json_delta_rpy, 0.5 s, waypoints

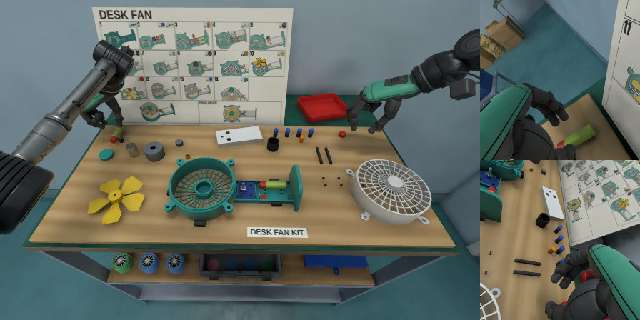R 570 -309 120, 0 0 -100, 45 89 0, 24, tips 15 27 125, 24 66 126, 6 66 125, -10 40 66, -22 39 60. L 650 385 63, 1 0 -100, -1 -100 0, 32, tips 15 -23 124, 24 -70 125, 6 -71 125, -10 -40 66, -21 -39 59. Base. Head 0 40. Camera 150 0 469, 66 0 -75, 0 -100 0

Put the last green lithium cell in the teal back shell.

{"right": {"position": {"x": -0.1, "y": 0.0, "z": 0.0}, "thumb": {"thumb_x": 0.2, "thumb_y": -0.3, "thumb_z": 0.0}, "index": {"index_x": 0.2, "index_y": -0.2, "index_z": -0.2}, "middle": {"middle_x": 0.0, "middle_y": -0.3, "middle_z": -0.7}, "ring": {"ring_x": 0.0, "ring_y": 0.0, "ring_z": 0.1}, "little": {"little_x": 0.2, "little_y": 0.0, "little_z": -0.8}}, "left": {"position": {"x": -0.7, "y": -1.8, "z": -32.4}, "grip": 0.24, "thumb": {"thumb_x": 0.0, "thumb_y": -5.0, "thumb_z": 0.0}, "index": {"index_x": 0.0, "index_y": 5.3, "index_z": 0.0}, "middle": {"middle_x": 0.0, "middle_y": 5.0, "middle_z": 0.0}, "ring": {"ring_x": -0.1, "ring_y": -0.1, "ring_z": -0.3}, "little": {"little_x": 0.3, "little_y": -0.1, "little_z": 0.3}}, "base": {"forward": 0.2, "left": 0.0, "turn_left": 0.0}}
